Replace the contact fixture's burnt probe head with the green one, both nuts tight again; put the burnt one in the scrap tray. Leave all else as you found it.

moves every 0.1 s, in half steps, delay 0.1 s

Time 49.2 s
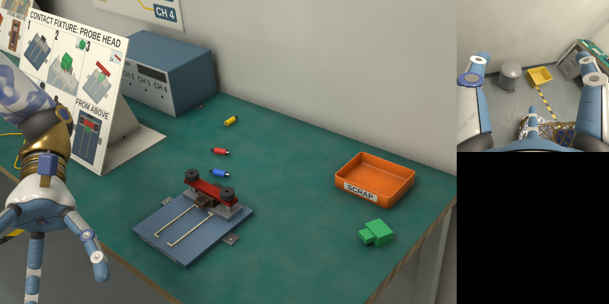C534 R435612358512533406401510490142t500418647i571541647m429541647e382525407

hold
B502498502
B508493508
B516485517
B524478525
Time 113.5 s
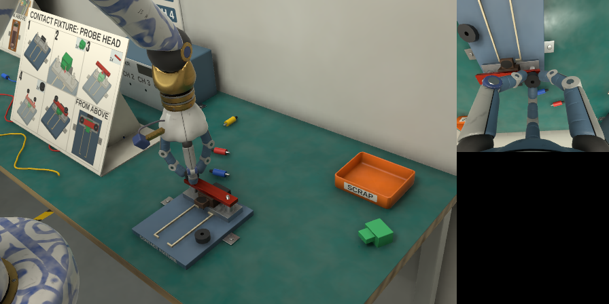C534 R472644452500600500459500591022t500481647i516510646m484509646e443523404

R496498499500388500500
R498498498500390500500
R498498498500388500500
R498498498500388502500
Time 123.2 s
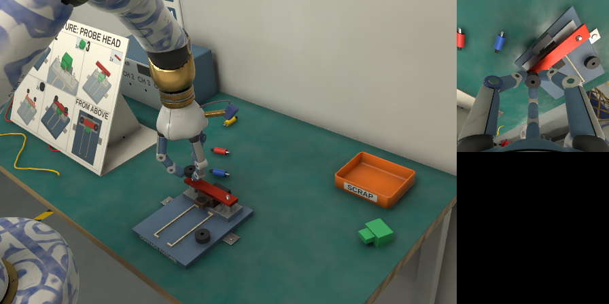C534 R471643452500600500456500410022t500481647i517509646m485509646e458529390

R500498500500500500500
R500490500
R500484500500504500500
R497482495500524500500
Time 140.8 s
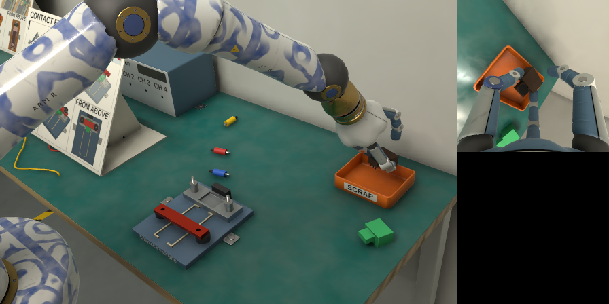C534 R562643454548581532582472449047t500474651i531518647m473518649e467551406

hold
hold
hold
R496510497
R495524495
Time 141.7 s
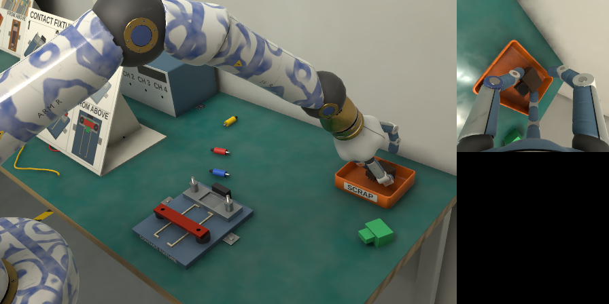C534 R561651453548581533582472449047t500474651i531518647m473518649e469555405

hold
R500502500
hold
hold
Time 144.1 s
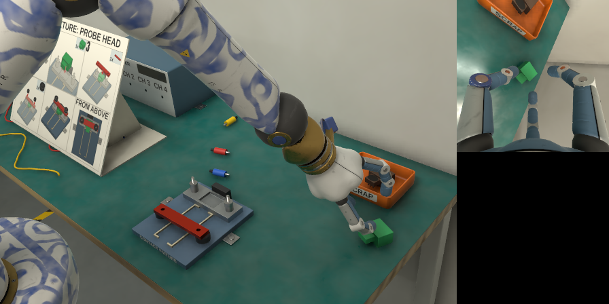C534 R547642416554582519567471432055t500465647i531518647m469518647e461531387

hold
hold
hold
R504506501t500497500i503502500m497502500
R508514499500498500500
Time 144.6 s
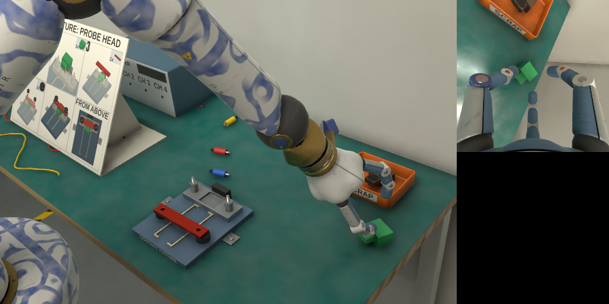C534 R547643416554582519567471432056t500464647i531518647m469518647e462531387

R514528500500496500500
R518538501500496498500
R518538503
R514532502500498500500
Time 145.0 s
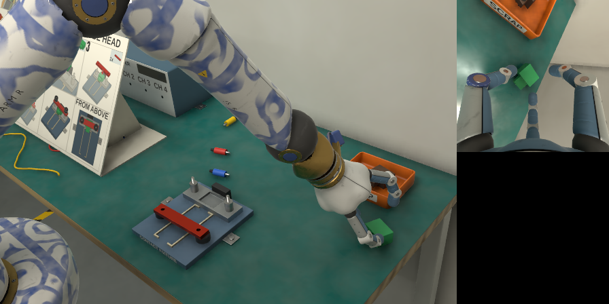C534 R551650416554582520569471434061t500462647i534519647m466519647e467538385

R508522503
R506514503
hold
R500502500
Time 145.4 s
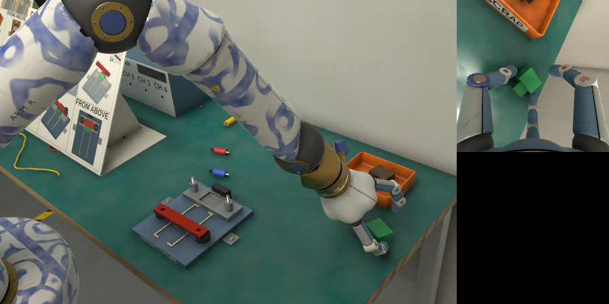C534 R552654417554582520569471434061t500462647i534519647m466519647e469541385

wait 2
R500500500t500504502m503498501
Rt500506501
Rt500506501m504498501
Rt500506501m505497501
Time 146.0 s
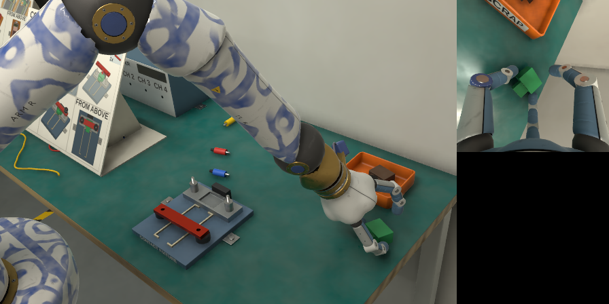C534 R552654417554582520569471434057t500466648i534519647m469518648e469541385

Rt500506501m505497500
Rt500507500m506497500
Rt500508499m506496499
Rt500509499m506496499
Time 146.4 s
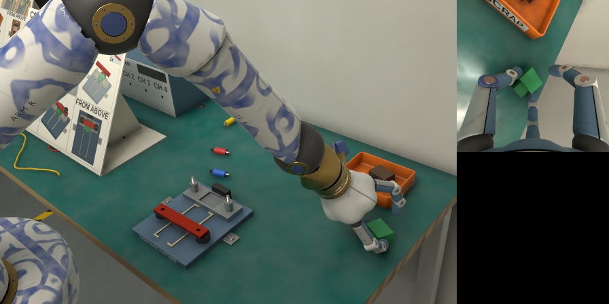C534 R552654417554582520569471434050t500472649i534519647m473517649e469541385

Rt500508499m506495498
Rt500509499
Rt500509498
hold
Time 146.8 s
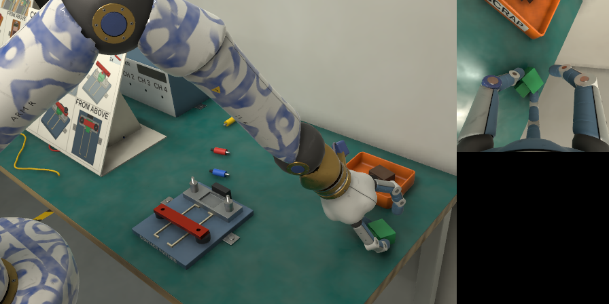C534 R552654417554582520569471434048t500475650i534519647m473519649e469541385

R500498500
R498488500
R494474499
R486452500500498500500
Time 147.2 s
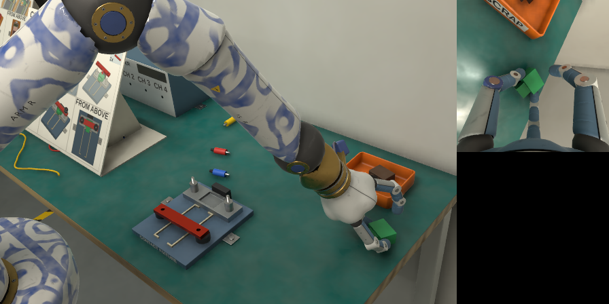C534 R552652416554582521569471434048t500476650i534519647m472520649e468539385

R471436503500496500500
R436442517500490500500
R405458532500484502500
R389472539500480502500
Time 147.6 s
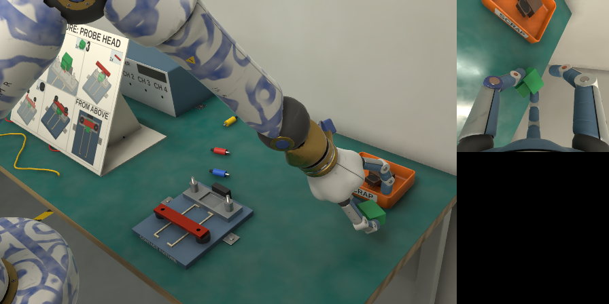C534 R542641419553582523573471438048t500476650i534519647m472520649e459527383

R385480542500478502500
R385486542500476502500
R380490546502476500500
R382494546502478500500
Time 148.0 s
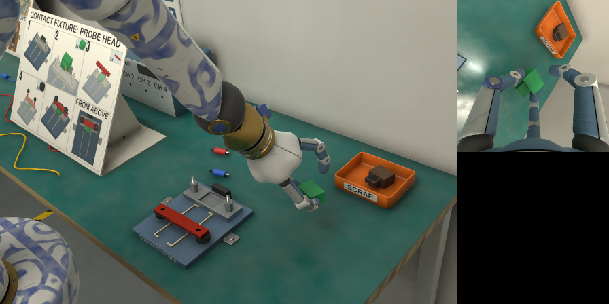C534 R517637428548582531582471450048t500476650i534519647m472520649e450518379

R382498546502478500500
R384506544502478500500
R391512541502478500500
R406522536502482498500
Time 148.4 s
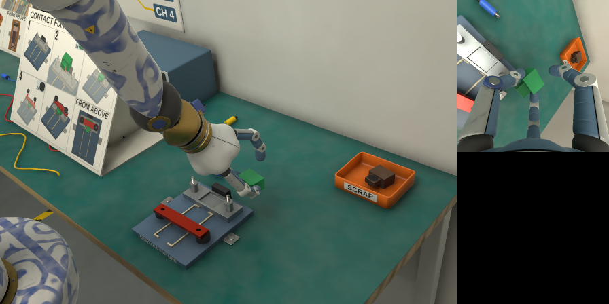C534 R492637438543581540588471463048t500476650i534519647m472520649e445515380

R428530528502486498500
R459530515500492500500
R483522505500496502500
R494514501
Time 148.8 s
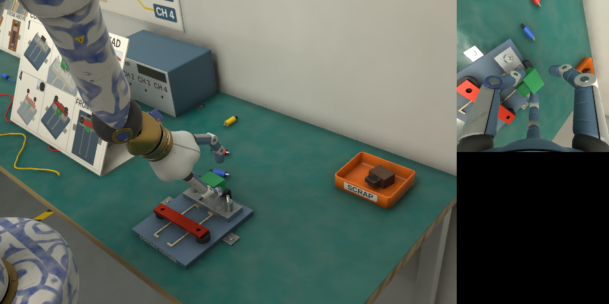C534 R479643443541580544591470471048t500476650i534519647m472520649e448518384

hold
R500502502
hold
hold
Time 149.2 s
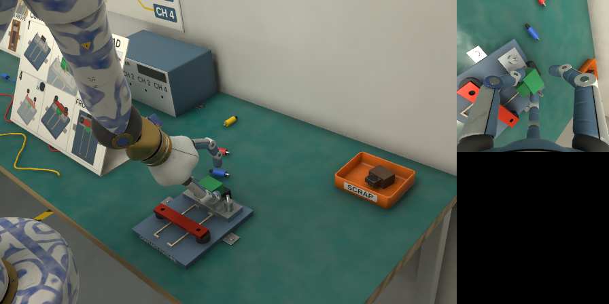C534 R479644444540580544591471471048t500476650i534519647m472520649e449519385

hold
R500504500500498498500
R498508502
R498516502498498500500
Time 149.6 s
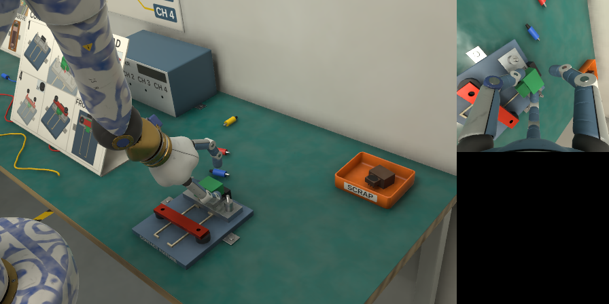C534 R478645444540580544591470472048t500476650i534519647m472520649e451520385

R498520502498498500500
R498520500
R500516500
R500510500
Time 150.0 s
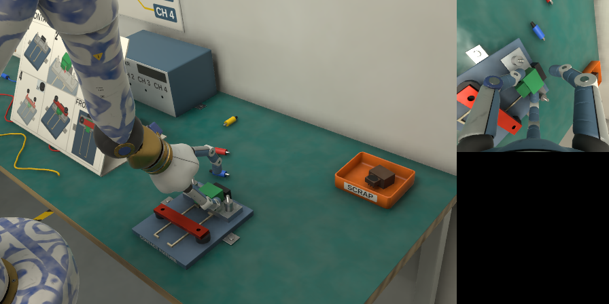C534 R478649444540580544591469473048t500477650i534519647m472520649e454523387

R500508500
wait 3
Rt500503499m503496499
Rt500499500m500499500
Ri501501500m499500500
R502500500t500498500i502501500m499500500
R498490498t500497500i503502500m498500500
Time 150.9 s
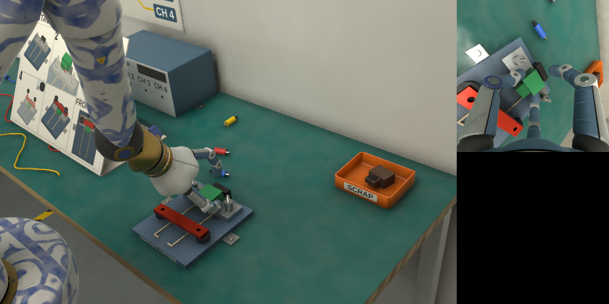C534 R478650444540580544591470473049t500477649i534520647m472522649e454524387

R493478493498496500500t500496500i503502500m497501500
R482464487484482499500t500490498i507504500m494501499
R475458483470468499500t500487498i507504500m495500499
R472470487461458501500t500491498i504502500m498498498
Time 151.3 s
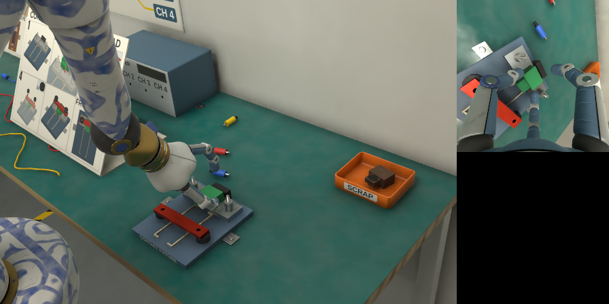C534 R475645442536584541593467484061t500469648i539523647m467522648e443516387

R473486489459452505500t500497499i501500500m502497499
R475494493456446508500i498498500m503497499
R472498495453436512500i496498500
R470502495452428516500i495498500e463510558
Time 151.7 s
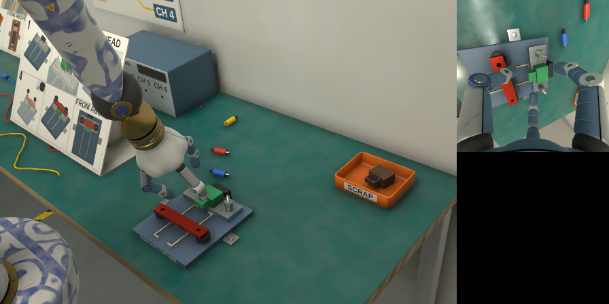C534 R469642439520595525592473528065t500463647i541523647m468519647e427512398

R475510491458434517500i495498500
R483514493469448517500i496497500m500499500
R488516498481466513500i496497500
R494514499491484506500i496497500
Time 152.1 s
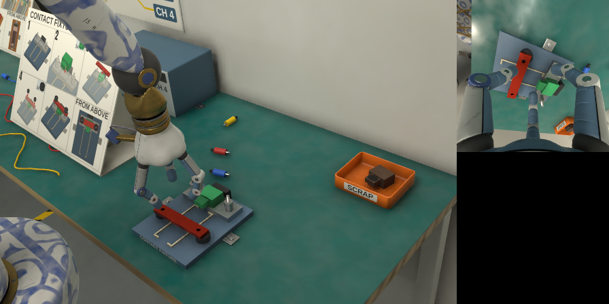C534 R464644437502600503572496569060t500463647i536521647m469518647e428515405

R496508499495492503500i496498500
R498504500
R500502500
hold
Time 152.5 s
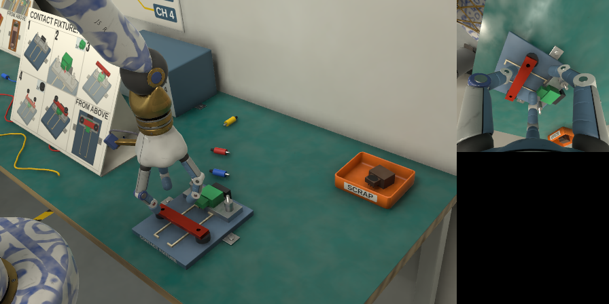C534 R463646437500600500568500574057t500463647i532518647m468518647e429516407

hold
Rt500497499i495497500m504498500
Ri497498501m503498501
Rt500498500i497498501m503498501
Ri497498501m503498501
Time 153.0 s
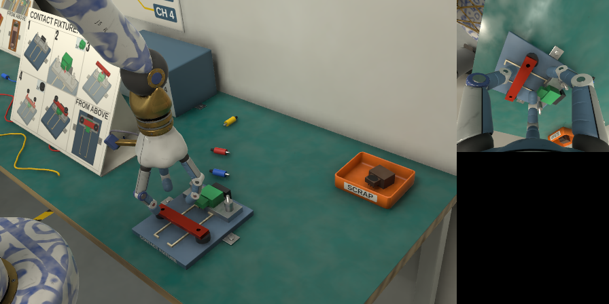C534 R463646437500600500568500573054t500461647i528516648m471516648e429516407

Ri497498501m503498501
Ri497498501m503498501
Ri496498501m504498501
Ri495498500m504498500
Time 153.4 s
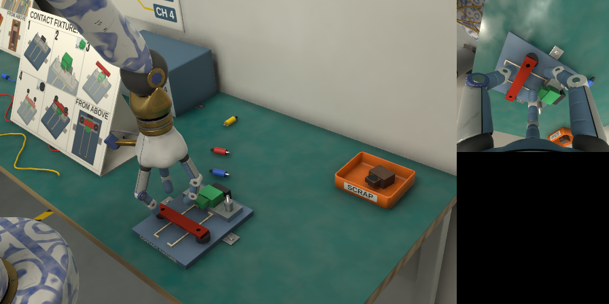C534 R463646437500600500568500573049t500461647i525514649m475514649e429516407

Ri495497500m505497500
Ri494497499m506497499
Ri494496499m506497499
Ri494496499m506497499
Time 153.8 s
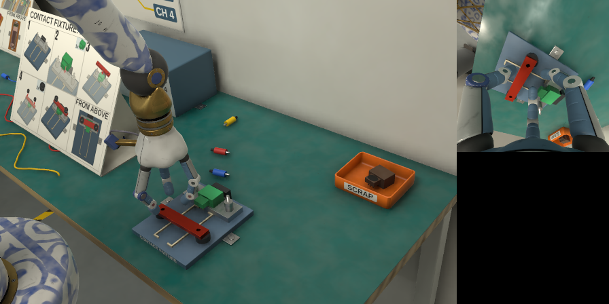C534 R463646437500600500568500573038t500461647i518510648m481511648e429516407

Ri495497499m506497499
R498506498i497498499
R496512497500498500500i498499499
R496520497
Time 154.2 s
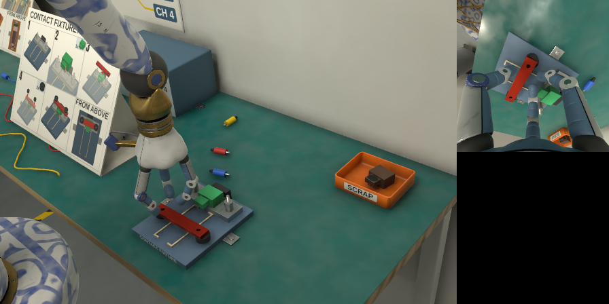C534 R463648437500600501567500574032t500461647i514508647m486508647e429517407

R498526498500498500500
R500520498
R500512500
R498506500
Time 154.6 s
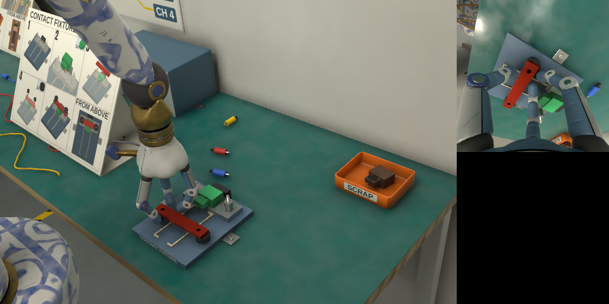C534 R462652437500600500567500574031t500461647i514508647m487508647e431519409

hold
hold
hold
Rt500505500i495497500m505497500
hold
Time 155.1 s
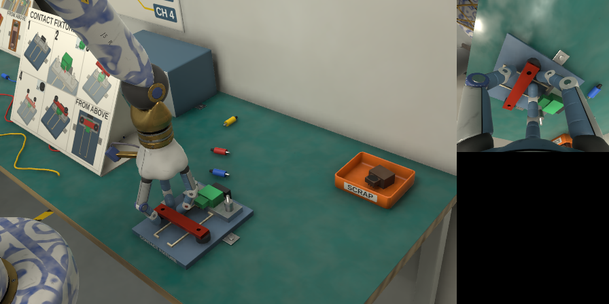C534 R462652437500600501567500574029t500462647i513507647m487508647e432519409

Rt500506500i495497500m505497500
Rt500506500i495497500m506496500
Rt500506500i495497500m505497500
Rt500506499i495497499m505497499
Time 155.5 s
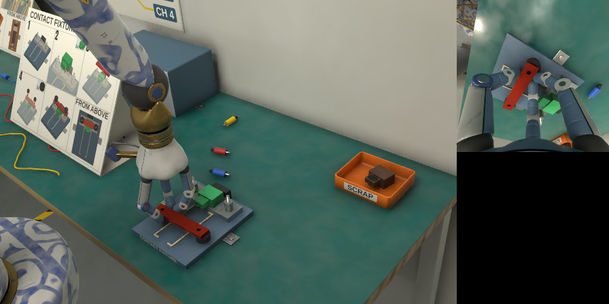C534 R462652437500600501567500574016t500469647i507504648m493504648e432519409

Rt500505498i493496496m507496495
Rt500513495i484491488m517490487
Rt500521491i476486479m525485479
Rt500522490i475486478m526485478
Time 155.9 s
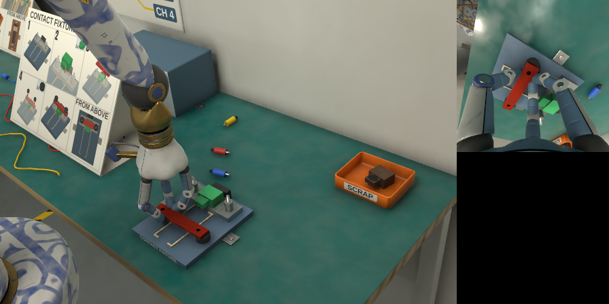C534 R462652437500600501567500574012t500470646i505503646m495503646e432519409

R500496500t500522491
R500488500i475486480
R500474500
R500460500
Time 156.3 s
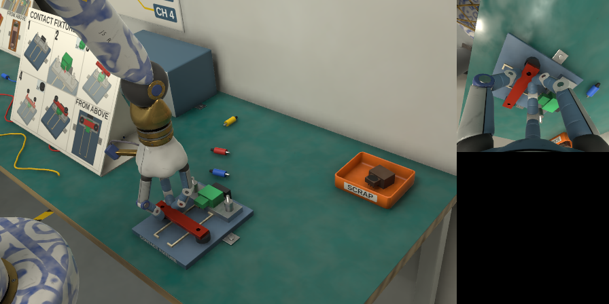C534 R462649437500600501567499574011t500471646i505503646m495503646e430518408

R510458510498500500500
R525464529
R539478546496502497500
R545492553497504495500
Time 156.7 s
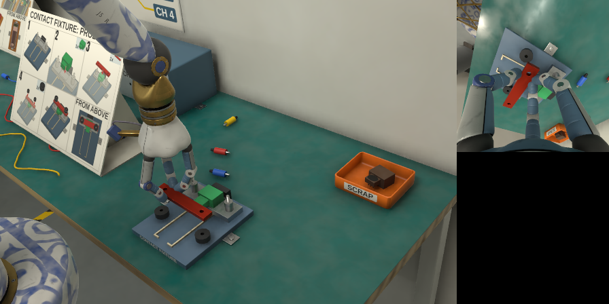C534 R467642442501600499567500574011t500471646i505503646m495503646e428517408

R541500552497504495500
R535502543497502495500
R525504529
R513506517
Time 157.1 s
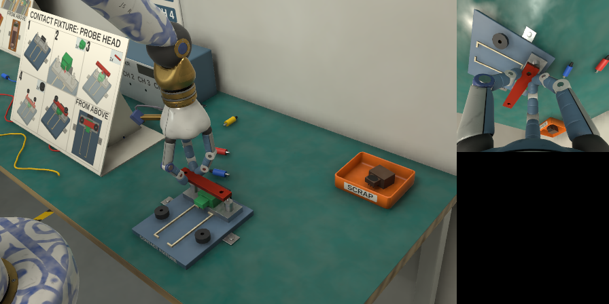C534 R475642451503600497569500573011t500471646i505503646m495503646e431522414

R507504507500500498500
R503502505
hold
hold
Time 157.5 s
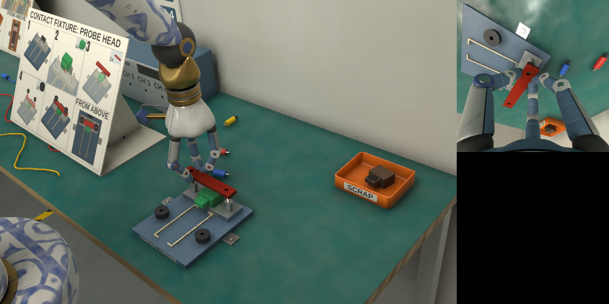C534 R476643453504600497569500573011t500471646i505503646m495503646e431523415

R500500500
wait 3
R500502500498500500500
R500504500496500499500
R500508500
R500512500
